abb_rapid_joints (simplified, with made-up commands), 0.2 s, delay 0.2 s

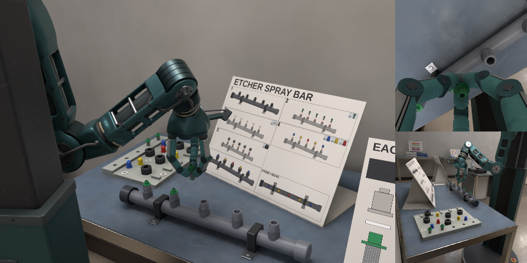R joints 81 -1 126 42 -109 122, 195 -265 139, 1 0 -100, -100 5 -1, 7, tips 0 -11 152, 10 6 152, -12 7 152. Torso joints 755. Base. Camera -610 -416 556, 92 15 -37, 14 -99 -6
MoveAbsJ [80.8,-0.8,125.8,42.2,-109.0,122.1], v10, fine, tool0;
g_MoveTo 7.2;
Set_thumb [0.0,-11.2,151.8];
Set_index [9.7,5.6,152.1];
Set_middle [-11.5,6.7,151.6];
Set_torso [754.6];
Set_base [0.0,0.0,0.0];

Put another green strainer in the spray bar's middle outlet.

MoveAbsJ [88.5,0.7,123.2,40.7,-107.3,122.2], v200, fine, tool0;
g_MoveTo 0.0;
Set_thumb [0.0,-6.9,149.9];
Set_index [2.4,1.2,148.0];
Set_middle [-6.1,3.7,148.8];
Set_base [0.1,0.0,0.0];
